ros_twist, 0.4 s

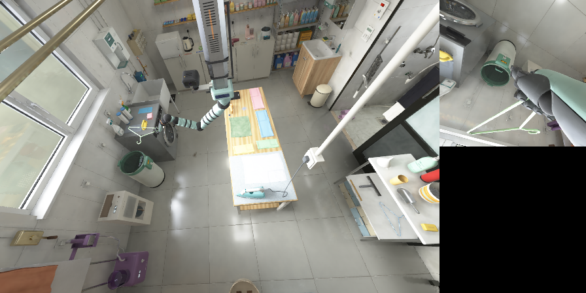R 744 18 1284, 100 -9 2, 4 20 -98, 0, tips 55 100 78, 22 54 76, 5 52 80, -12 52 76, -29 49 70. Base. Camera -28 1036 2382, 8 -53 -84, -99 6 -14

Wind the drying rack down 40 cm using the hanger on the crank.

twist: {linear: {x: 0.005, y: 0.207, z: 0.048}, angular: {x: 0.01, y: -0.04, z: 0.29}}
gripper: {position: 0.000}
thumb: {thumb_x: 0.000, thumb_y: 0.000, thumb_z: 0.000}
index: {index_x: 0.000, index_y: 0.000, index_z: 0.000}
middle: {middle_x: 0.000, middle_y: 0.000, middle_z: 0.000}
ring: {ring_x: 0.000, ring_y: 0.000, ring_z: 0.000}
little: {little_x: 0.000, little_y: 0.000, little_z: 0.000}
cmd_vel: {linear: {x: 0.000, y: 0.000}, angular: {z: 0.000}}
